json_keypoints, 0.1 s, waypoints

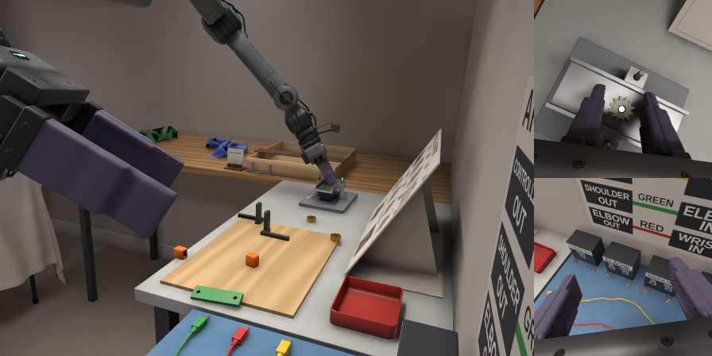R 374 -435 1178, 79 27 -55, 38 -92 9, 94. L 419 597 897, 55 0 -84, 6 -100 4, 39. Base. Camera 506 -677 1263, -22 94 -28, 97 23 3
{"right": {"points": [279.1, -467.7, 1243.7, 352.6, -382.7, 1172.8, 395.4, -487.9, 1182.7]}, "left": {"points": [353.6, 597.6, 997.1, 421.1, 567.8, 898.0, 417.5, 626.2, 895.4]}, "base": [0.0, 0.0, 0.000]}

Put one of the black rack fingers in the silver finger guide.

{"right": {"points": [278.9, -467.2, 1243.5, 352.4, -382.2, 1172.7, 395.2, -487.4, 1182.5]}, "left": {"points": [347.3, 594.1, 1018.0, 414.4, 565.1, 918.4, 410.8, 623.5, 916.2]}, "base": [0.0, 0.1, 0.000]}
